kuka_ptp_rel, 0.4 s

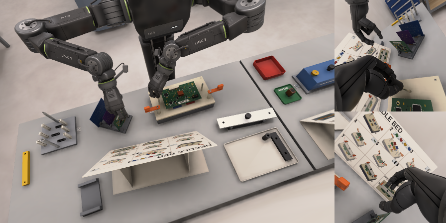R joints 122 76 -121 129 64 -63 60, 468 -281 191, 0 0 -100, 100 1 0, 36, tips 13 15 105, 20 64 105, 6 64 105, -9 34 55, -18 33 50. L joints 103 12 -105 113 66 -47 54, 401 -127 153, 0 -1 -100, -51 86 -1, 14, tips 13 -25 104, 20 -51 105, 5 -53 105, -8 -34 48, -18 -34 43. Torso joints 738. Base. Camera 841 -171 794, -46 8 -89, 30 95 -7

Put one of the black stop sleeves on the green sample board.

L: PTP_REL {A1 -1.14, A2 -0.06, A3 -0.62, A4 -0.04, A5 -1.74, A6 0.22, A7 0.63}
L: GRIP(0.0)
